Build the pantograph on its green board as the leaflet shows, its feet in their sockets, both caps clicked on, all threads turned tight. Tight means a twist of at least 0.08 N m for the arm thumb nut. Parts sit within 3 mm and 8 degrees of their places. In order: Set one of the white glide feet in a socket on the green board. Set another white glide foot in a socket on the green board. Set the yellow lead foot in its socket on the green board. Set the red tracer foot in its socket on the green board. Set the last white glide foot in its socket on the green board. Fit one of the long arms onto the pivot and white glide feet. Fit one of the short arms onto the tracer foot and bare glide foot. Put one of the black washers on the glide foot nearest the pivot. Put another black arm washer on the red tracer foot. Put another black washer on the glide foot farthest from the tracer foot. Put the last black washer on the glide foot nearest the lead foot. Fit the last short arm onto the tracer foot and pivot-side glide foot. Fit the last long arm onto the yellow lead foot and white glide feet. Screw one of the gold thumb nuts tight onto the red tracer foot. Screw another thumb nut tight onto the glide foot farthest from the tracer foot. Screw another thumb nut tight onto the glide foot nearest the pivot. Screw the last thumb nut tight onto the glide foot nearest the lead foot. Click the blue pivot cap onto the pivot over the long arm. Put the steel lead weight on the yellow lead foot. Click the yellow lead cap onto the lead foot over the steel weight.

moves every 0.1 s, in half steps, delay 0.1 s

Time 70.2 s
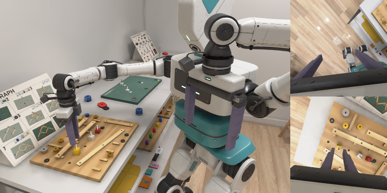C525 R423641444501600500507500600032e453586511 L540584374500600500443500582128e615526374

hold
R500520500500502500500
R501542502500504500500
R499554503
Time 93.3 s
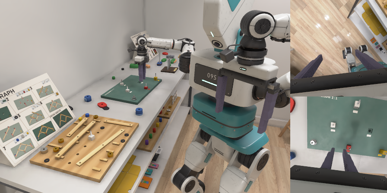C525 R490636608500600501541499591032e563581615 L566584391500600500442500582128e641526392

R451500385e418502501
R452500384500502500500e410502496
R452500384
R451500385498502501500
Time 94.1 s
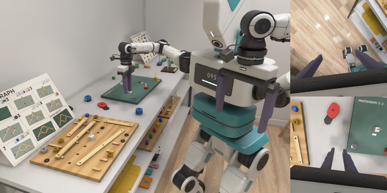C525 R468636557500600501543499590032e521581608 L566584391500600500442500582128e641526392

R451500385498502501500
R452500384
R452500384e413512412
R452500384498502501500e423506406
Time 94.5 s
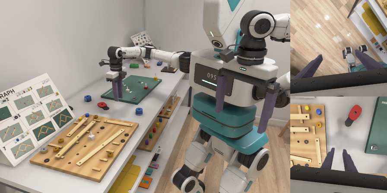C525 R457636532501600500545500589032e498585592 L566584391500600500442500582128e641526392

R451500385e432504398
R451500385499502503500e441502393
R451500385e451496390
R449504386499502503500e461498384
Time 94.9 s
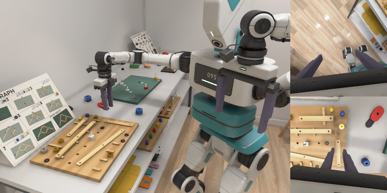C525 R447636506501600500546499589032e483586570 L566584391500600500442500582128e641526392

R450508388
R453520393
R457530405499502503500
R468532433
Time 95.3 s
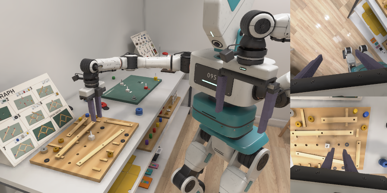C525 R437639482501600500547499588032e476586543 L566584391500600500442500582128e641526392

R480528461
R489516485
hold
hold
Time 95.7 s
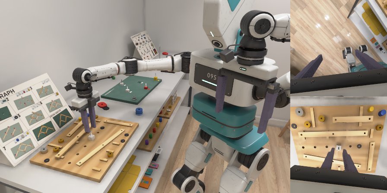C525 R432644471501600501548499588032e476587530 L566584391500600500442500582128e641526392

R498500501
R498504501
R498518501
R500534500
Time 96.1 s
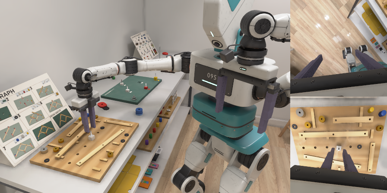C525 R432645471500600500548500588032e476587531 L566584391500600500442500582128e641526392

R500544500
R501546502500502500500
R501536502
R500522500
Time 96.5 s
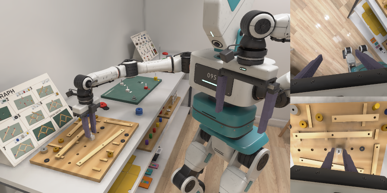C525 R432653472500600500548500587032e477591532 L566584391500600500442500582128e641526391

R500510500
hold
hold
R500500500500500500468
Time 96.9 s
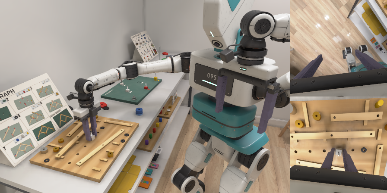C525 R432656472500600500549500587032e477592532 L566584391500600500442500582128e641526391

hold
hold
hold
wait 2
R500498500
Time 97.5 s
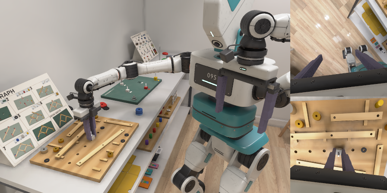C525 R432656472500600500549500587021e477592532 L566584391500600500442500582128e641526392

R500484500
R500466500
R500446500
R500436500
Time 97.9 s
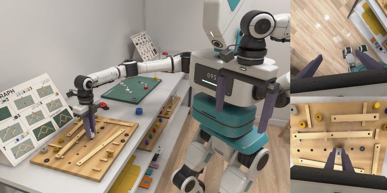C525 R432651472500600500549500587021e477591532 L566584391500600500442500582128e641526392

R499442498
R500460500
R500482500
hold
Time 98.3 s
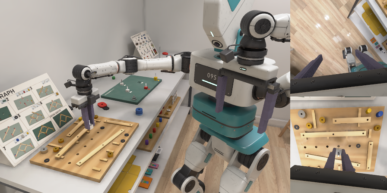C525 R432640472500600500549500587021e476585531 L566584391500600500442500582128e641526392

R500500500
hold
R500498504
R505486520
R513474543500498500500
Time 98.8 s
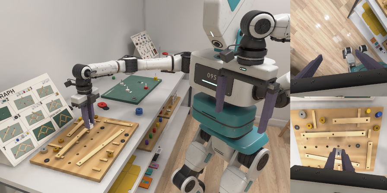C525 R432640472500600500549500587021e476585531 L566584391500600500442500582128e641526392

R523478581
R531492611
R535500625499498498500
R538502626
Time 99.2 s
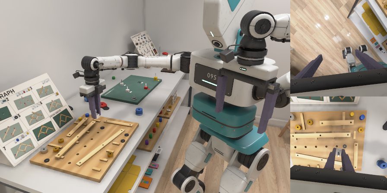C525 R437636492499600500548501588021e477585550 L566584391500600500442500582128e641526391

R537500624501498497500
R537500624
R536500627501498497500
R536502627
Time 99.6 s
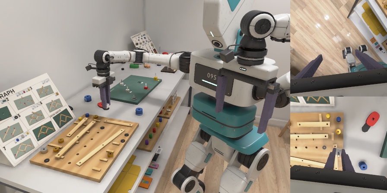C525 R445636519499600500547501589021e486586576 L566584391500600500442500582128e641526391

R535500625501498497500
R537500624
R537500624502498499500
R537500624502498499500
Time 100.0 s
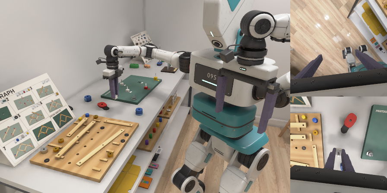C525 R453636546500600499545501589021e503584597 L566584391500600500442500582128e641526391

R534500624e589492555
R534500624e588498544
R535500625502498499500
R535500625
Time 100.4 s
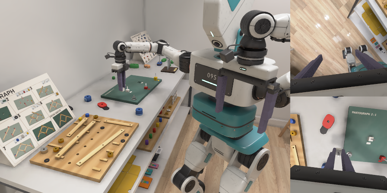C525 R461636574500600499544501590021e523581609 L566584391500600500442500582128e641526391

R537500624502498499500
R537500624e566500515
R534500624500498500500
R534500624
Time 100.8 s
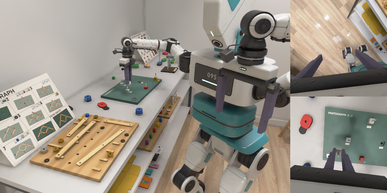C525 R469636601500600499543501590021e540580614 L566584391500600500442500582128e641526391

R537500624502498499500
R534500624e531498501
R534504624503498501500e519502501
R533512622e507502500
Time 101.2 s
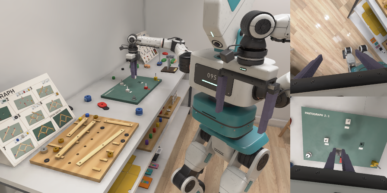C525 R477637628500600499542501591021e549579615 L566584391500600500442500582128e641526391

R531528614e500508500
R527540600503498501500
R517542571
R509536541
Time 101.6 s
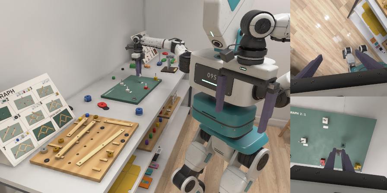C525 R484643652500600499541501591021e549581615 L566584391500600500442500582128e641526392

R503520517
hold
hold
hold
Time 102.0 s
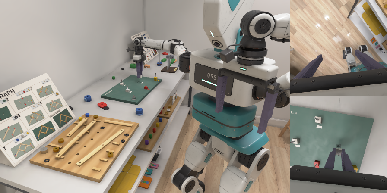C525 R485647655500600500541500591021e548582615 L566584391500600500442500582128e641526391

hold
hold
R497500499
R496500498
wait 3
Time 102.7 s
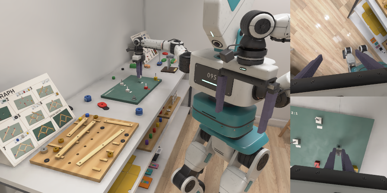C525 R484647655500600500541500591021e548582615 L566584391500600500442500582128e641526391

R497510502
R496522505
R495526503
R495524503
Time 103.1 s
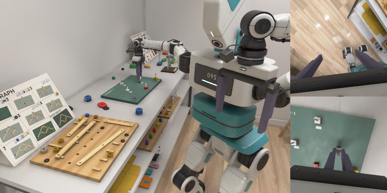C525 R483650655500600500541500591021e547583615 L566584391500600500442500582128e641526391

R498524501
R500526500
R500526500
R500522500
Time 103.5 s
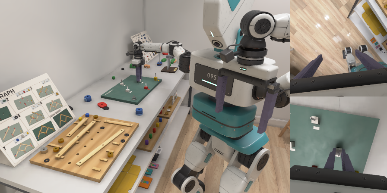C525 R483656656500600500541500591021e546585615 L566584391500600500442500582128e641526391

hold
R500502500
hold
hold
R500502500500500500511
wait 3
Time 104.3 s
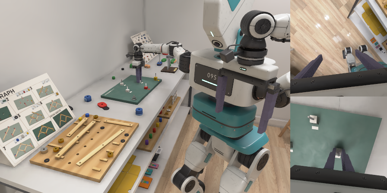C525 R483658656500600500541500591021e546586615 L566584391500600500442500582128e641526391

R500500500
hold
R500486500
R500460500e501492502
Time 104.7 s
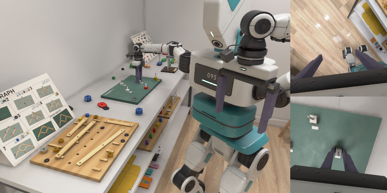C525 R483658656500600500541500591032e546586615 L566584391500600500442500582128e641526391

R501434497500496500500e498484501
R500418493500492500500
R494422465500484500500
R485442421499476498500
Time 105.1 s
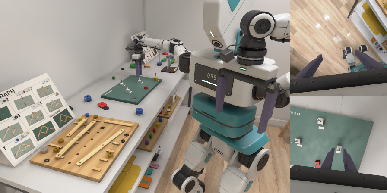C525 R483643654499600500537500593032e547582615 L566584391500600500442500582128e641526392

R480466389499474498500e523494500
R477488375500474500500e519502501
R477498371500474500500e507506500
R478502370497476499500e491508501
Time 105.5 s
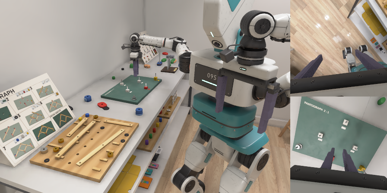C525 R478636630500600501517499598032e552579615 L566584391500600500442500582128e641526392

R476502369497476499500e477508500
R476502369497476499500
R477502368497476499500
R478502370497476499500
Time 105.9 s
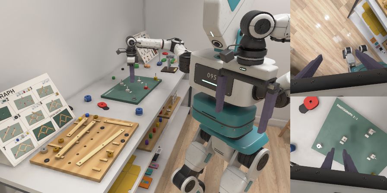C525 R473636602500600501499499600032e548580615 L566584391500600500442500582128e641526392

R477500371497474499500
R477500371497474499500e424508484
R477500371497476499500e415512477
R477500371497476499500
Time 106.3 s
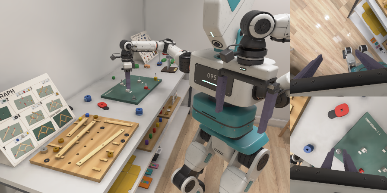C525 R468636574500600501480499598032e534580613 L566584391500600500442500582128e641526392

R477500371498476501500
R479502371498476501500
R478500372498476501500
R478500372500476500500
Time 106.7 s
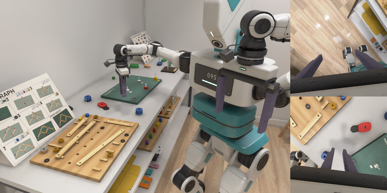C525 R463636545500600501463499593032e513582604 L566584391500600500442500582128e641526392

R478500372500474500500
R478500372498474501500
R478500372498476501500e427506404
R476500373498476501500e435500399
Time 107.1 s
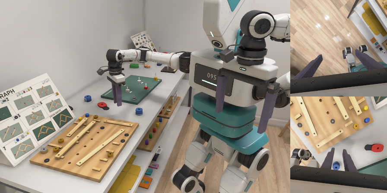C525 R459636517500600501446499584032e492586585 L566584391500600500442500582128e641526392

R476500373498476501500
R478500372498476501500
R478504372498476501500
R476508373498478501500
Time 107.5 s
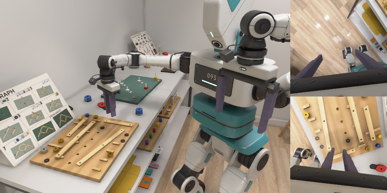C525 R454636489501600501431500573032e479586561 L566584391500600500442500582128e641526392

R476520378498478501500
R479536387499474503500
R483544413498476504500
R487542445497482502500
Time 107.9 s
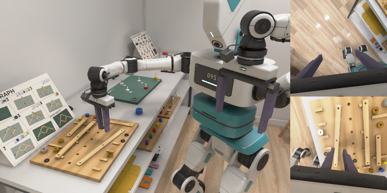C525 R450642463501600501419500559032e476586534 L566584391500600500442500582128e641526392

R492530474498490501500
R495514491
hold
R498500501
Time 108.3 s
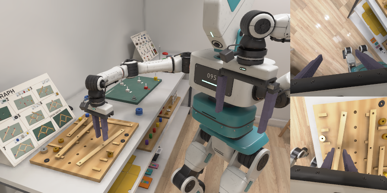C525 R448647458501600501416500554032e477589526 L566584391500600500442500582128e641526392

R499500503498500501500
hold
hold
R500516500
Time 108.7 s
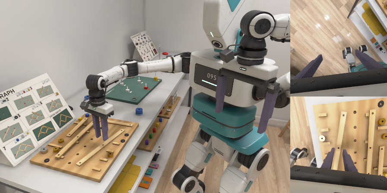C525 R448647458500600500415500553032e477589527 L566584391500600500442500582128e641526392

R500534500
R500542500
R500542500
R501532502
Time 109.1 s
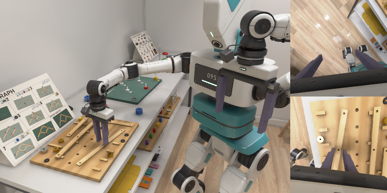C525 R448654458500600500416500554032e477591527 L566584391500600500442500582128e641526392

R500522500
hold
R500502500
R500500500500500500468
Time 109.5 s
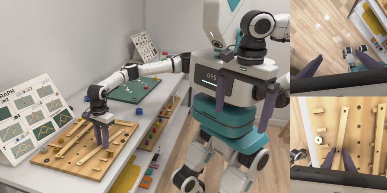C525 R448658458500600500416500554032e477594527 L566584391500600500442500582128e641526392

hold
hold
hold
hold
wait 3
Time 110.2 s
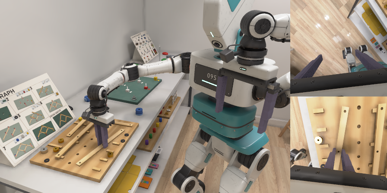C525 R448658458500600500416500554021e477594527 L566584391500600500442500582128e641526392

R500498500
R500488500
R500476500
R500462500
R500456500
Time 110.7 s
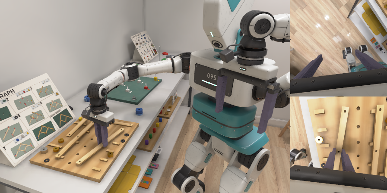C525 R448656458500600500416500554021e477593527 L566584391500600500442500582128e641526392

R500462500
R500472500
R500486500
hold
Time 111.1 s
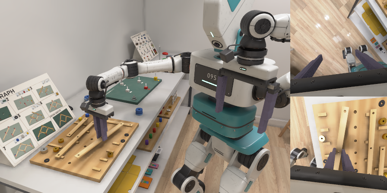C525 R448648458500600500416500554021e477589527 L566584391500600500442500582128e641526392

R500500500
hold
R501496502500502500500
R501472509500512500500
R502448520500526500500
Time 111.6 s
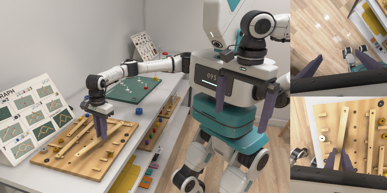C525 R448647458500600500416500554021e477589527 L566584391500600500442500582128e641526392

R508450558500540500500
R513464596500550500500
R517482619499552498500
R519496625501548497500
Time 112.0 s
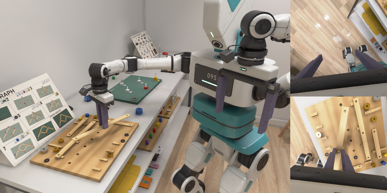C525 R450637470499600499434500575021e476586539 L566584391500600500442500582128e641526392

R519500625502546496500
R519500625502548496500
R519502625502548499500
R517502626502546499500
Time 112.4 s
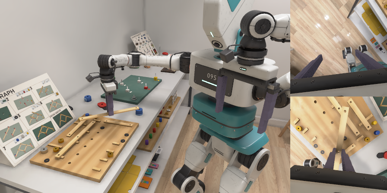C525 R454636497500600499466500594021e481587565 L566584391500600500442500582128e641526392

R517502626501546497500
R519500625501548497500
R519500625502548499500
R519500625502546499500
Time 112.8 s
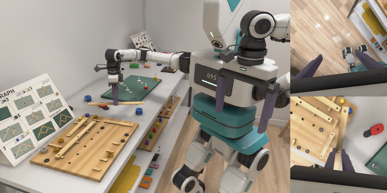C525 R457636525500600499501501600021e495585588 L566584391500600500442500582128e641526392

R518500624502546499500
R518500624502546499500
R516500625502546499500e585492553
R518500624500546500500e587494543
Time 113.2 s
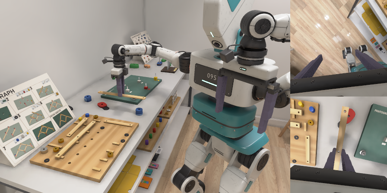C525 R461636552500600500536500593021e514582604 L566584391500600500442500582128e641526392

R518500624500546500500
R518500624502546499500
R517504622502542499500
R517510622502540499500e556500514
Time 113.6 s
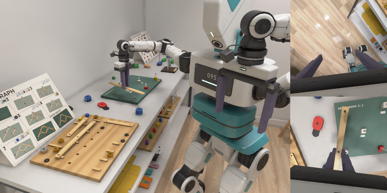C525 R465636579500600499566501575021e532580612 L566584391500600500442500582128e641526392

R515518616502542499500
R515528602502544499500
R510530575503538501500
R505526545503528501500
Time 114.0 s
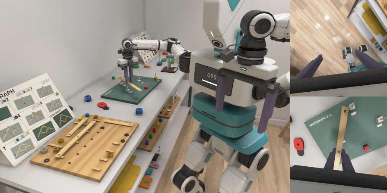C525 R469640604501600499587500550021e542580615 L566584391500600500442500582128e641526391

R502514520
R500504504500504500500
hold
hold
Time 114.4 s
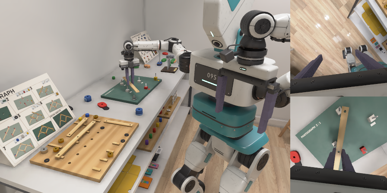C525 R470644610500600500592500538021e544579615 L566584391500600500442500582128e641526391

R481508504
R466514508
R470514508
R484508504
